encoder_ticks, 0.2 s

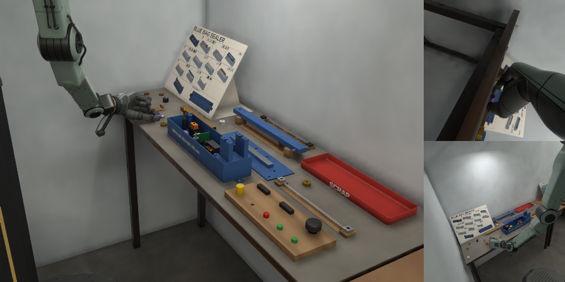R joints -54 7 40 -115 -45 62, 500 263 11, 83 -42 -36, 46 89 3, 13, tips 18 33 148, 20 79 150, 8 52 89, -13 48 79. Torso joints 836. Base. Camera -225 -1154 671, 51 74 -43, 83 -56 2
1433,2123,2498,740,1532,2752,13,18,33,148,20,79,150,8,52,89,-13,48,79,836,0,0,2048

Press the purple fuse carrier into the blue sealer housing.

1433,2124,2497,739,1532,2753,9,19,36,147,20,77,149,8,52,85,-13,48,76,836,0,0,2048
